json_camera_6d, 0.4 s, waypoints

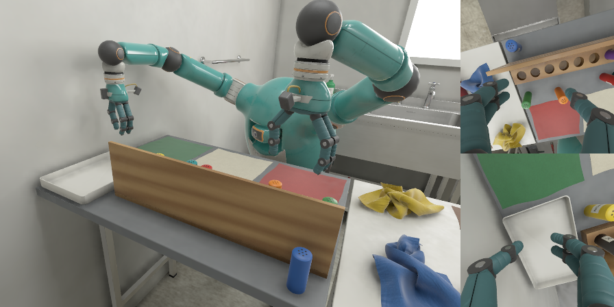R -368 -87 897, -5 92 40, 73 30 -61, 44, tips 0 -31 146, 12 29 147, -12 30 147. L 130 4 526, -6 92 38, -72 -30 63, 90, tips 0 54 146, 12 -53 147, -12 -53 147. Base. Camera 425, 5 -92 -38
{"right": {"position": [-0.368, -0.087, 0.897], "rotation": [0.683, -0.262, 0.682, 0.729, 0.303, -0.614], "gripper": 0.044, "thumb": [0.000, -0.031, 0.146], "index": [0.012, 0.029, 0.147], "middle": [-0.012, 0.030, 0.147]}, "left": {"position": [0.130, 0.004, 0.526], "rotation": [-0.696, 0.231, -0.680, -0.716, -0.303, 0.629], "gripper": 0.090, "thumb": [0.000, 0.054, 0.146], "index": [0.012, -0.053, 0.147], "middle": [-0.012, -0.053, 0.147]}, "base": [0.000, 0.000, 0.000]}

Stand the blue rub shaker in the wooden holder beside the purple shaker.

{"right": {"position": [-0.369, -0.088, 0.897], "rotation": [0.683, -0.264, 0.681, 0.729, 0.306, -0.613], "gripper": 0.044, "thumb": [0.000, -0.030, 0.146], "index": [0.012, 0.029, 0.147], "middle": [-0.012, 0.029, 0.147]}, "left": {"position": [0.130, 0.008, 0.520], "rotation": [-0.683, 0.235, -0.691, -0.727, -0.300, 0.617], "gripper": 0.089, "thumb": [0.000, 0.052, 0.146], "index": [0.012, -0.052, 0.147], "middle": [-0.012, -0.052, 0.147]}, "base": [0.000, 0.000, 0.000]}
